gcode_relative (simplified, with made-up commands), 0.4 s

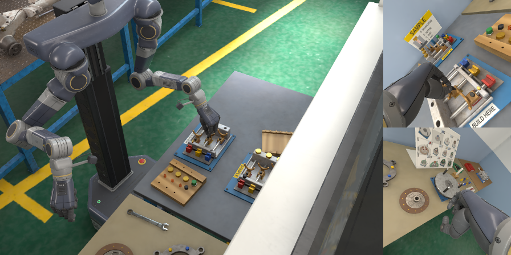R 356 -521 222, 0 0 -100, 67 -75 0, 10, tips 18 29 106, 18 65 108, 6 43 74, -10 40 66, -21 39 59. L 427 164 78, 2 -1 -100, -99 14 -2, 0, tips 15 -42 124, 17 -53 125, 6 -44 69, -10 -40 61, -21 -40 55. Base. Camera 1122 -849 1358, -43 55 -71, 80 60 -2

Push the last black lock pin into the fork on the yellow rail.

T1 G91 G1 X0.0 Y0.0 Z0.0 A0.0 B0.0 C0.0 S10.4
T2 G91 G1 X0.3 Y0.4 Z-8.3
T2 M100 (middle) 0.0 -0.1 -1.7
T2 M100 (little) -0.6 -1.1 -0.9
